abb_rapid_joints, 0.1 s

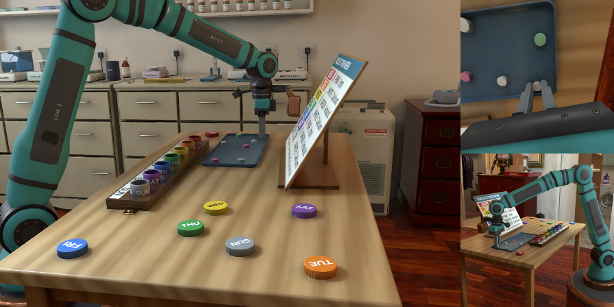R joints -24 16 99 0 65 34, 727 297 779, 0 0 -100, 18 98 0, 16. Camera 489 -1068 1091, 9 96 -26, 99 -10 -3
MoveAbsJ [-24.1,16.3,98.8,-0.2,64.7,34.3], vmax, fine, tool0;
g_MoveTo 16.5;

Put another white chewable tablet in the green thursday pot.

MoveAbsJ [-23.9,14.8,97.3,-0.1,67.5,33.1], vmax, fine, tool0;
g_MoveTo 11.6;
